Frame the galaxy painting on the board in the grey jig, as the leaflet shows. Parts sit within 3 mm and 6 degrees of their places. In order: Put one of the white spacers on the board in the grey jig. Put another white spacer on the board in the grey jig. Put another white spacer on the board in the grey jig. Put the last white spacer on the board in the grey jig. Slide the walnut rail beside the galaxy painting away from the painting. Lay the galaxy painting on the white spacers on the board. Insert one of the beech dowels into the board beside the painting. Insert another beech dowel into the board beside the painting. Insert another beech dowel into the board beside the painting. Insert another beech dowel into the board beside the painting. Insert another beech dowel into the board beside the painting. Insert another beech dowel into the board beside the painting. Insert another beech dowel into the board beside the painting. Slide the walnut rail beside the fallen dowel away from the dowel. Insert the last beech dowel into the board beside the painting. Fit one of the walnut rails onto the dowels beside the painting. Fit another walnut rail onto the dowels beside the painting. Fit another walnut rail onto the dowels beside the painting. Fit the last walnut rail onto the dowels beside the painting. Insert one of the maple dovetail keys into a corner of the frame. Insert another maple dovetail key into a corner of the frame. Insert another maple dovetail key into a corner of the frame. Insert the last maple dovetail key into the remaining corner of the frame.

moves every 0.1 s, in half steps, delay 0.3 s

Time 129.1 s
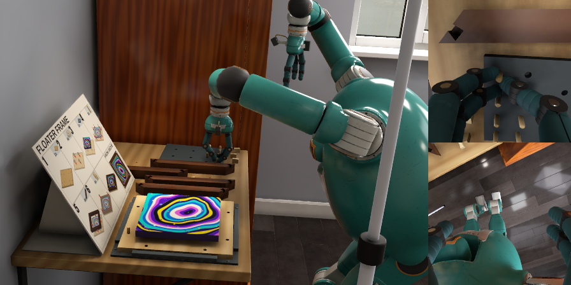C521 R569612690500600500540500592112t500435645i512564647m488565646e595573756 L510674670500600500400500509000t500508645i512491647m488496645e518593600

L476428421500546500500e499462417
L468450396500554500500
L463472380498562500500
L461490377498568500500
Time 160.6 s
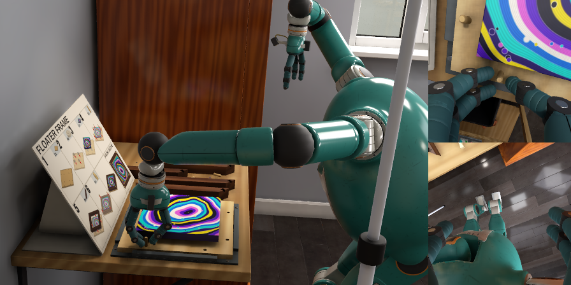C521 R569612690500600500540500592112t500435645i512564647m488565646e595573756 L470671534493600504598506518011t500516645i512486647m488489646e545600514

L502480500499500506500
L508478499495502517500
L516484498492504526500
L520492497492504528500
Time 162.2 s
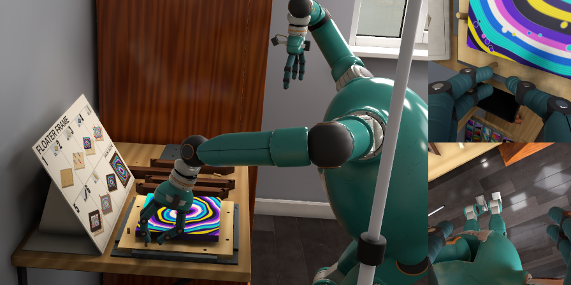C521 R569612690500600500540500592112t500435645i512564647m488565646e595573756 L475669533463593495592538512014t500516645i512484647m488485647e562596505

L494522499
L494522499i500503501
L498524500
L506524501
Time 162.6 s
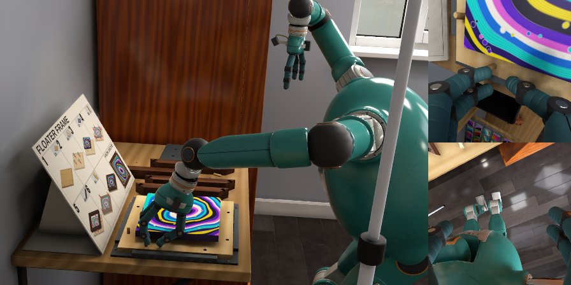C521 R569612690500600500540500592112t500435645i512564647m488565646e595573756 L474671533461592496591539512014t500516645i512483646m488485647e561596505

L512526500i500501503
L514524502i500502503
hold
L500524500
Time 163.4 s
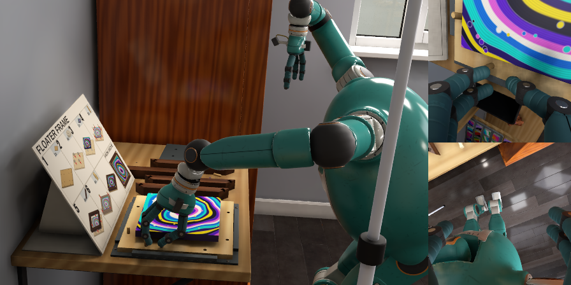C521 R569612690500600500540500592112t500435645i512564647m488565646e595573756 L475671533460592496591540512015t500516645i512481647m488485647e562596505

Li500506501
L500522500t500501500i500505500
L500514500
L500506500
L500498500
L500488500
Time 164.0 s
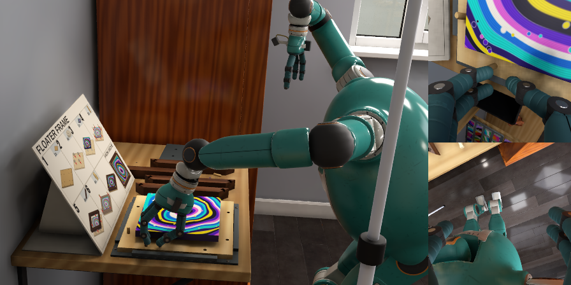C521 R569612690500600500540500592112t500435645i512564647m488565646e595573756 L474671533460592496591540512013t500516645i512484647m488485647e562596505

L500476500i500503499
L502462512500494498500i500498499
L507448529500484498500i500496499
L515448560499474496500i500496500
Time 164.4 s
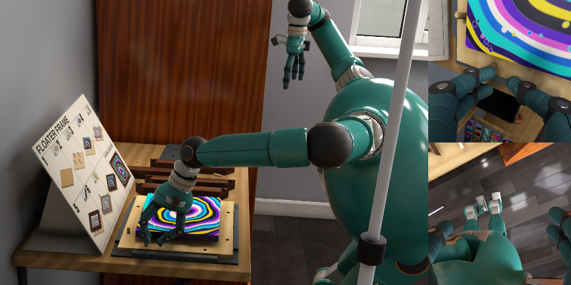C521 R569612690500600500540500592112t500435645i512564647m488565646e595573756 L475669533463593496592537512013t500517645i512488647m488485647e562596505

L523460594501462494500
L528478615503454493500e431498539
L529490621503448493500e419492553
L531494621503442493500e411494566
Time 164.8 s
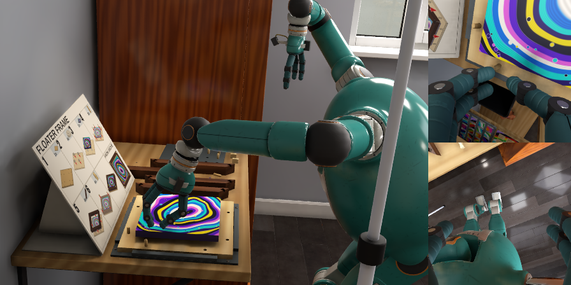C521 R569612690500600500540500592112t500435645i512564647m488565646e595573756 L476660539465593492591536522014t500517645i512486646m488485647e560595506

L533500620505436491500
L531502621507432493500
L529502621509430493500
L529502619509428495500
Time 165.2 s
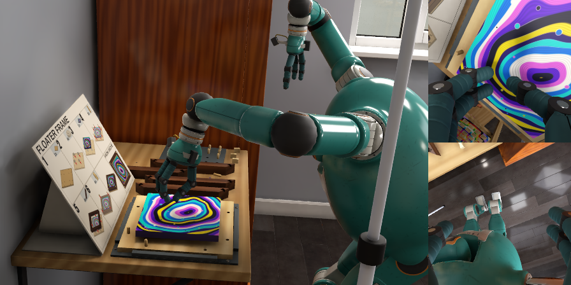C521 R569612690500600500540500592112t500435645i512564647m488565646e595573756 L482656564475595482578531555014t500517645i512485647m488485647e543594517

L528502617510428496500e445500590
L530502617512428498500e456494592
L530500615512426498500
L530500615510426498500
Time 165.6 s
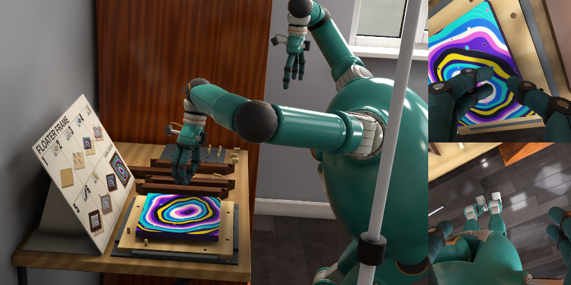C521 R569612690500600500540500592112t500435645i512564647m488565646e595572756 L488656587488597478548525584014t500517645i512485647m488485647e526596536

L530500615510428500500
L532502616511430504500
L532500616511430504500
L533500618511432504500e493490588
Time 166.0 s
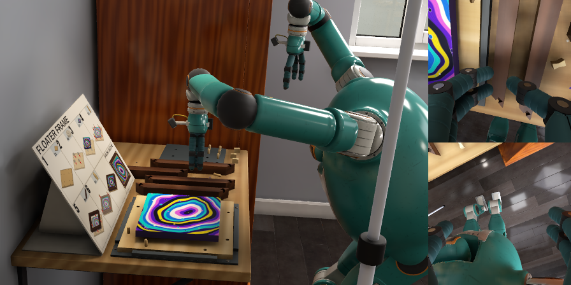C521 R569612690500600500540500592112t500435645i512564647m488565646e595573756 L495656616502599483491517598014t500517645i512485647m488485647e517595555

L531500619509434507500e500488589
L533502618507438507500
L533508618507444505500
L532518614505450505500
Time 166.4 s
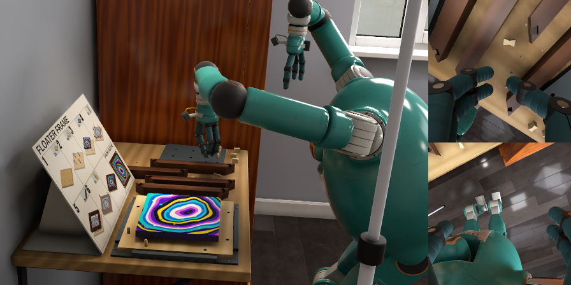C521 R569612690500600500540500592112t500435645i512564647m488565646e595573756 L502656642505600492443509581014t500517645i512485647m488485647e514595574

L528534603503456506500
L523544579503466506500
L513550545503478504500
L504540516502488502500
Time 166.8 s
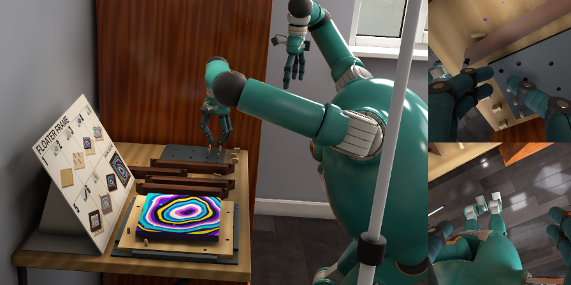C521 R569612690500600500540500592112t500435645i512564647m488565646e595573756 L509658667503600498414504551014t500517645i512485647m488485647e516595595

hold
L500504500
hold
hold
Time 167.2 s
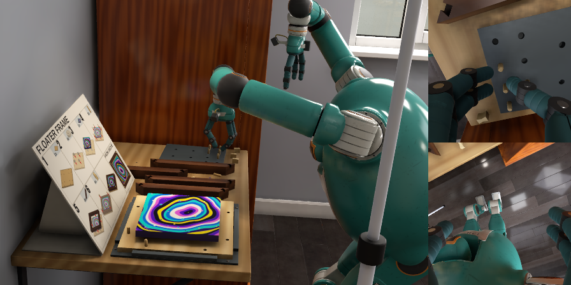C521 R569612690500600500540500592112t500435645i512564647m488565646e595573756 L512668679501600499406501534014t500517645i512485647m488485647e518600606

L500512500
L498524500
L500530500
L500526500
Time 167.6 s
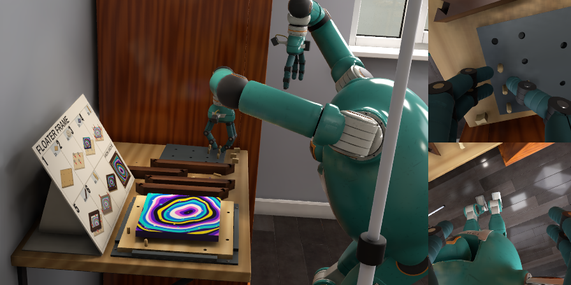C521 R569612690500600500540500592112t500435645i512564647m488565646e595573756 L512668679500600500406500534014t500517645i512485647m488485647e518600606

L500516500
hold
hold
L498500498t500497500i500504500m500504500
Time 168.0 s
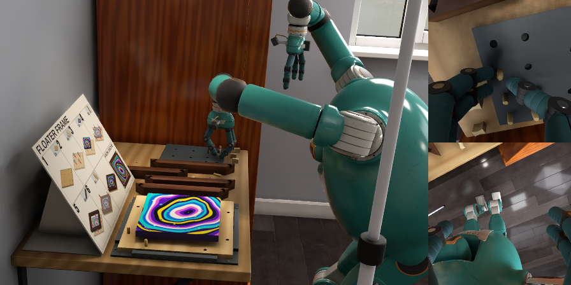C521 R569612690500600500540500592112t500435645i512564647m488565646e595573756 L512674679500600499406501534014t500517645i512485647m488485647e518603606

Lt500496500i500505500m500505500
Li500505500m500505500
Lt500496501i500505500m500505500
Lt500496501i500505500m500505500
Lt500496500i500505500m500505500
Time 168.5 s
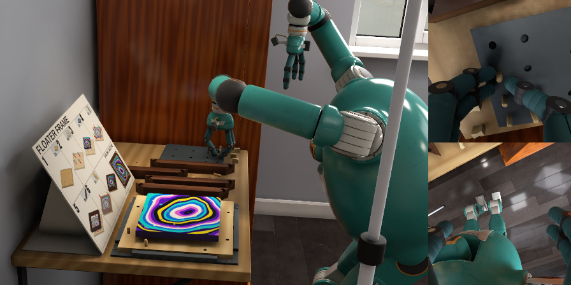C521 R569612690500600500540500592112t500435645i512564647m488565646e595573756 L511674679500600499406501534008t500514645i512488647m488488647e518603606

Lt500494500i500501500m500504500
Lt500497498i500503498m500502499
Lt500494497i500506497m500503498
Lt500494496i500509496m500503497
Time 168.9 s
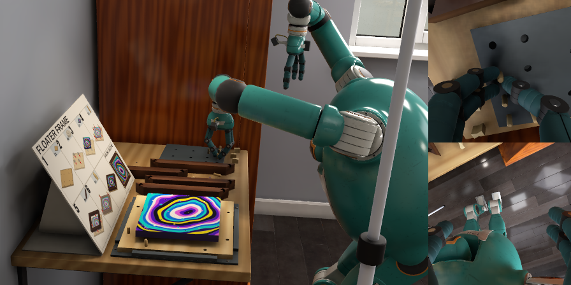C521 R569612690500600500540500592112t500435645i512564647m488565646e595573756 L511674679500600499406501534001t500510646i512492647m488494647e518603606

Li500508497
Li500509497m500502499
Lt500495498m500502500
hold
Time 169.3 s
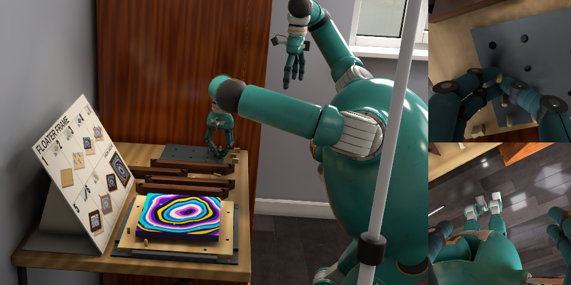C521 R569612690500600500540500592112t500435645i512564647m488565646e595573756 L511674679500600499406501534000t500508645i512491647m488497645e518603606

hold
L500498500
L500492500
L500486500
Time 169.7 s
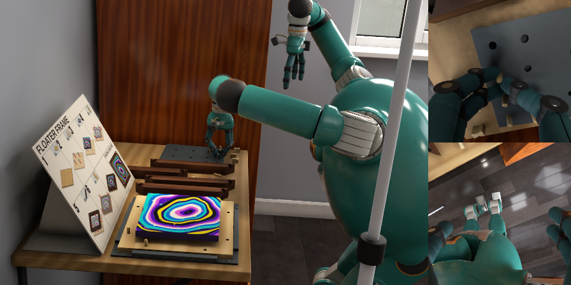C521 R569612690500600500540500592112t500435645i512564647m488565646e595573756 L511674679500600499406501534000t500508645i512492647m488498645e518603606

L498478498
L495470495500494500500
L484454476500482500500
L472444450500472500500
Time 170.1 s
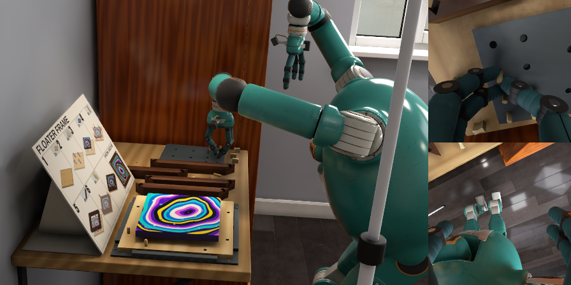C521 R569612690500600500540500592112t500435645i512564647m488565646e595573756 L511672679500600499406501534000t500509645i512492647m488498645e518602606

L456452424500460500500
L445470407500448500500e488470413
L438484398500440500500
L438494398500436500500
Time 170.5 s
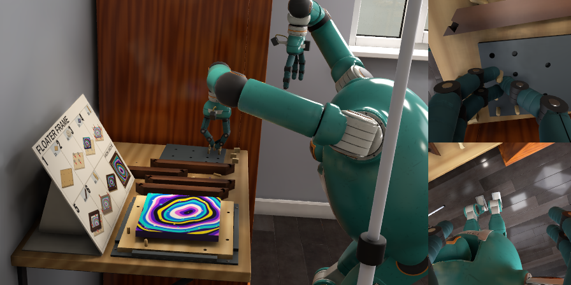C521 R569612690500600500540500592112t500435645i512564647m488565646e595573756 L507662671500600500402500519000t500509645i512492647m488498645e517597600

L440502398500432500500
L438500398500430500500
L437500396500426500500
L437500396498424500500
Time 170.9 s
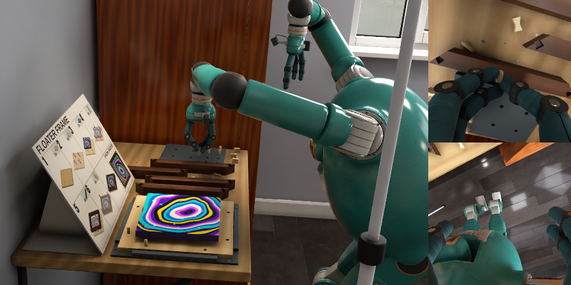C521 R569612690500600500540500592112t500435645i512564647m488565646e595573756 L496659652500600500402500480000t500509645i512492647m488498645e515592581

L438500398498426500500
L438500398500426500500e513498443
L440500398500428500500e516496447
L437500396500432500500i500509496e513500455
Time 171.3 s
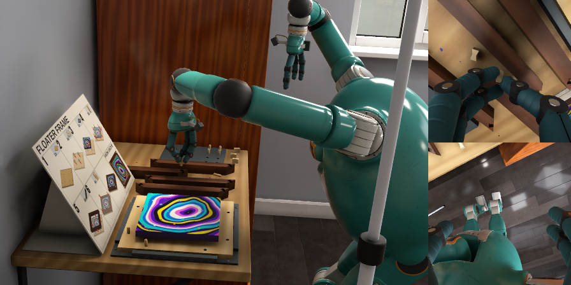C521 R569612690500600500540500592112t500435645i512564647m488565646e595573756 L483659630500600500427500432000t500509645i512492647m488498645e516592564

L438504398500438500500
L440512398498442500500
L443520406498450500500
L451532417500458500500
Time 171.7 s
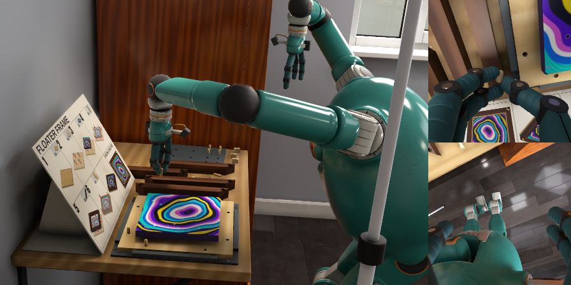C521 R569612690500600500540500592112t500435645i512564647m488565646e595572756 L468659604500600501478501402000t500509645i512492647m488498645e519592552

L467540444500472500500
L484540472500484500500
L495526493
L498510500500498502500
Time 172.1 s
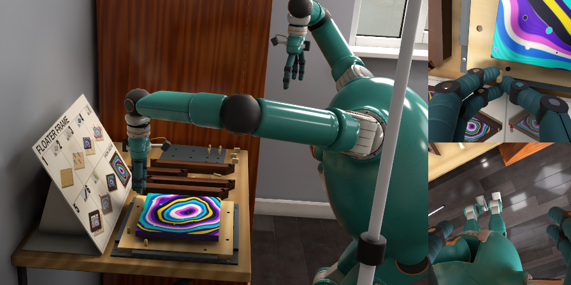C521 R569612690500600500540500592112t500435645i512564647m488565646e595572756 L457664585500600501513501401000t500509645i512492647m488498645e520596547

hold
hold
L502502498508500497500
L504502497515500492500
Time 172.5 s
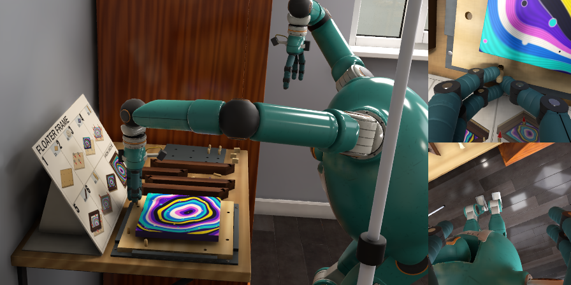C521 R569612690500600500540500592112t500435645i512564647m488565646e595572756 L455669583500600501518501402000t500509645i512492647m488498645e519599547

L504504497
L502504500504500497500
L500506502
L500506500
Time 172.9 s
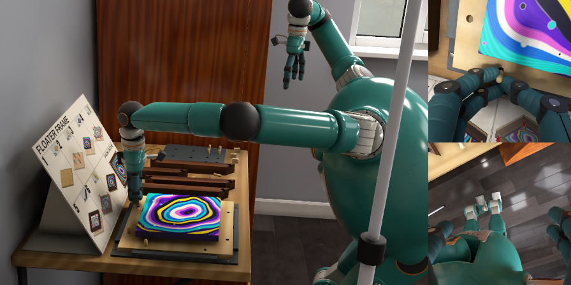C521 R569612690500600500540500592112t500435645i512564647m488565646e595572756 L456669583503600506518505402000t500509645i512492647m488498645e520600546

L500506500
L500506500
hold
Lt500495498i500510495
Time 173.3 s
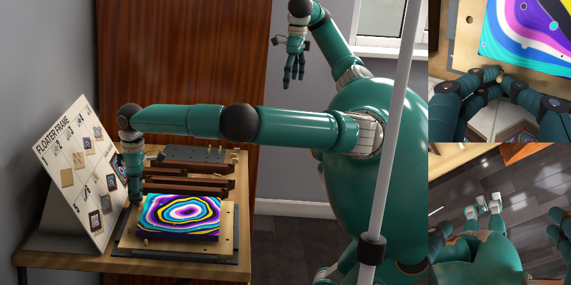C521 R569612690500600500540500592112t500435645i512564647m488565646e595572756 L456671583504600508518507402000t500509645i512492647m488498645e520601545

L500500500
hold
Lt500496499i500507497
Lt500499500i500502499m500501500
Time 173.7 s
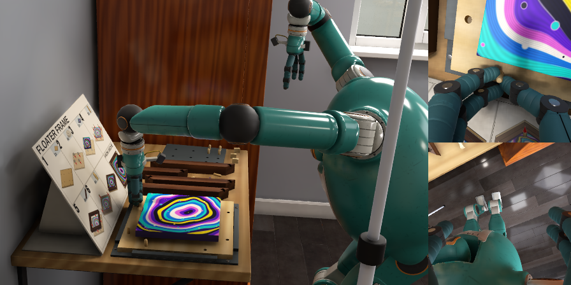C521 R569612690500600500540500592112t500435645i512564647m488565646e595572756 L456671583504600508518507402000t500509645i512492647m488498645e520601545

Lt500501500i500499500m500499500
Lt500502499i500498500m500497500
Lt500503499i500497500m500496500
Lt500504500i500496500m500495500
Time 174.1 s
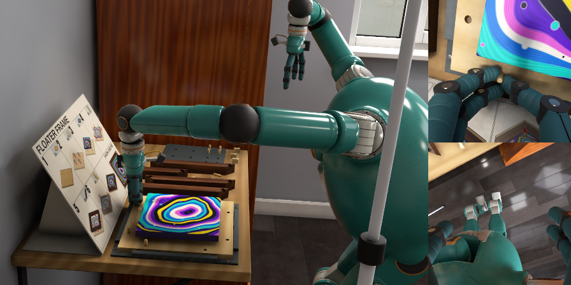C521 R569612690500600500540500592112t500435645i512564647m488565646e595572756 L456671583504600508518507402000t500509646i512492647m488498645e520601545

Lt500506500i500495500m500491501
Lt500503501m500491502
hold
Lm500496501
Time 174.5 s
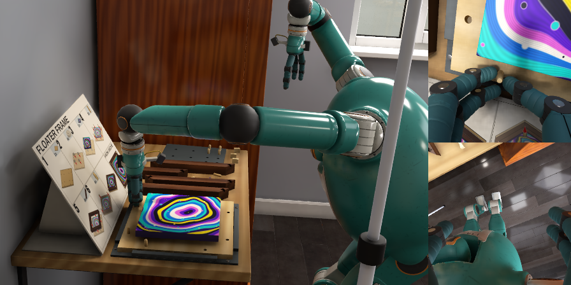C521 R569612690500600500540500592112t500435645i512564647m488565646e595572756 L456671583504600508518507402005t500513645i512488647m488494645e520601545

L500498500
L500492500t500501500
L500484498502500502500m500499500
L499480494511502504500
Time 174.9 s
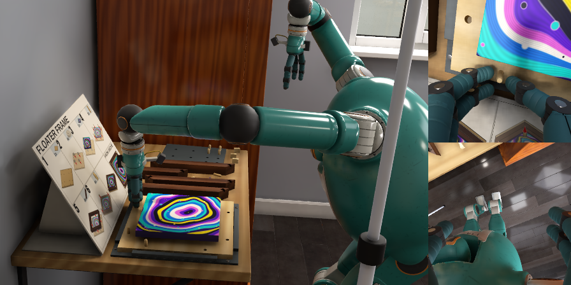C521 R569612690500600500540500592112t500435645i512564647m488565646e595572756 L456671583504600508518507402012t500516646i512485647m488486647e520601545

L498480488521504507500
L497490482527504506500
L497498480528504508500
L497502480528504508500
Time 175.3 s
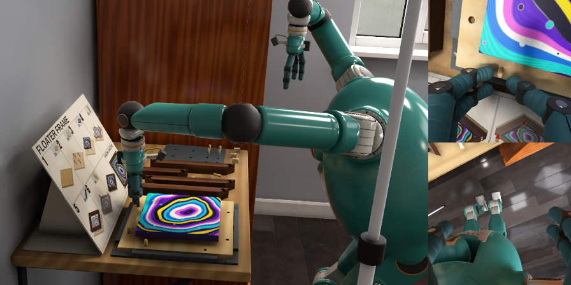C521 R569612690500600500540500592112t500435645i512564647m488565646e595572756 L456668583502599511517510402014t500516646i512485647m488485647e521600543

L497502482526504508500
L498506490515502504500
L500510498506500501500
L500512500
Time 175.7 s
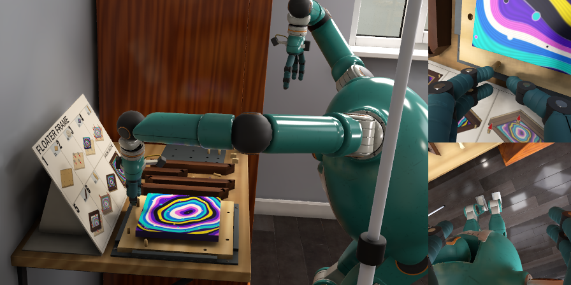C521 R569612690500600500540500592112t500435645i512564647m488565646e595572756 L455667579497595530513530406014t500516646i512485647m488485647e526602534

L500510498
L501512496
L501518496
L500518498
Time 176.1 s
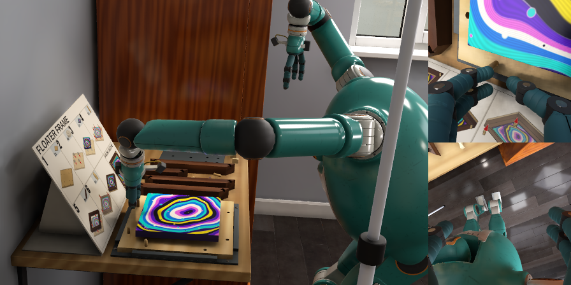C521 R569612690500600500540500592112t500435645i512564647m488565646e595572756 L455669578495593537512538408014t500516646i512485647m488485647e527604531

L500520500
L501522504
L501522506
L501522506
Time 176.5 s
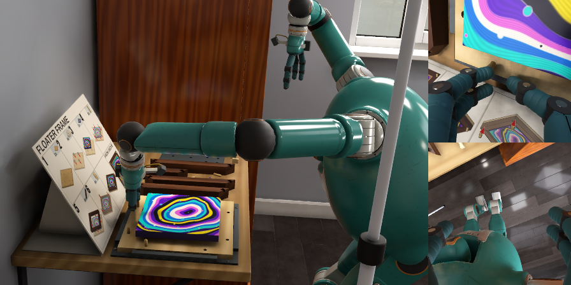C521 R569612690500600500540500592112t500435645i512564647m488565646e595572756 L455670577495592538512538408014t500516646i512485646m488485647e527605531

L501524506
L500524500
L501526492i500498503
L502526486i500498504
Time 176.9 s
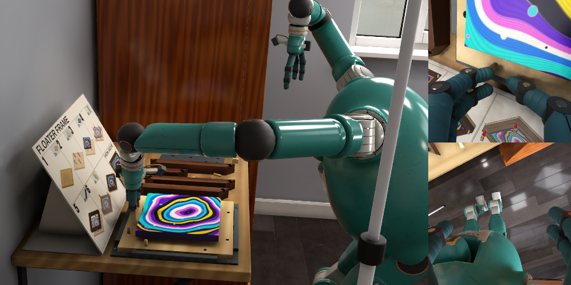C521 R569612690500600500540500592112t500435645i512564647m488565646e595572756 L455671579495592539512539409014t500516646i512486645m488485647e527605531

L501526484
L501524494
L501524504i500504502
L499524508i500505501
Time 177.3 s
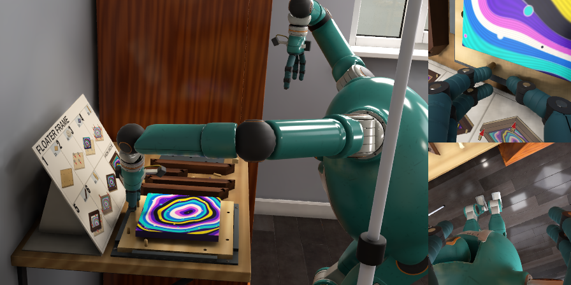C521 R569612690500600500540500592112t500435645i512564647m488565646e595572756 L455671578495592539512539409015t500516646i512483646m488485647e527606531

L501526504i500505501
hold
hold
L500518500
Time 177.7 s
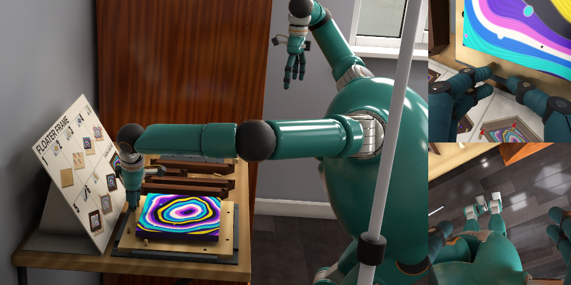C521 R569612690500600500540500592112t500435645i512564647m488565646e595572756 L455671578495592539512540409015t500516646i512484647m488485647e527606531

L500510502
L500502502
L500494500
L500484500
L503472504498504500500i500499500
